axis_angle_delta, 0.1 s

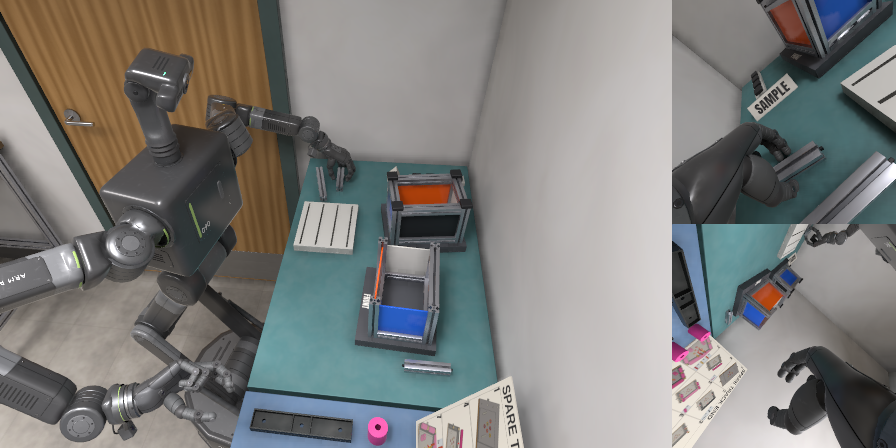R 299 -398 1131, 100 -4 0, 4 100 -1, 43, tips 15 17 124, 24 75 125, 6 76 125, -10 40 66, -22 39 59. L 203 573 874, 0 0 -100, -97 -26 0, 35, tips 15 -22 125, 24 -73 126, 6 -71 126, -10 -40 66, -21 -39 59. Base. Camera 629 -641 1904, -25 67 -70, 95 32 -3

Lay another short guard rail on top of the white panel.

right position: 0.0 0.0 0.0; rotation: 0.96 0.25 -0.09 0.1; gripper: 4.3; thumb: -0.1 0.0 0.0; ring: 0.0 0.0 0.0; little: 0.0 0.0 0.0
left position: 0.0 0.0 -0.6; rotation: 0.80 -0.61 -0.03 0.1; gripper: 2.6; thumb: 0.0 -0.5 0.0; index: 0.0 0.6 0.0; middle: 0.0 0.6 0.0; ring: 0.0 0.0 0.0; little: 0.0 0.0 0.0
base: 0.0 0.0 0.0
